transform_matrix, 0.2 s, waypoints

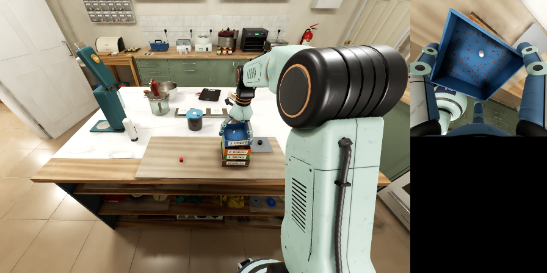R 475 -161 184, -1 0 -100, -32 -95 0, 136, tips 0 -75 149, 66 38 148, -66 38 148. Base. Camera 49 178 629, 68 -29 -67, -39 -92 0
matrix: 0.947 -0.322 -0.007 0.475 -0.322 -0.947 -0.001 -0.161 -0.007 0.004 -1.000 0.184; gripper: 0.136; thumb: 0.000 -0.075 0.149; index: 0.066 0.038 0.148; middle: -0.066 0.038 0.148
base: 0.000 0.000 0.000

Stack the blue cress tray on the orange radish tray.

matrix: 0.932 -0.363 -0.007 0.471 -0.363 -0.932 -0.001 -0.166 -0.007 0.004 -1.000 0.183; gripper: 0.121; thumb: 0.000 -0.067 0.151; index: 0.050 0.032 0.152; middle: -0.051 0.031 0.152
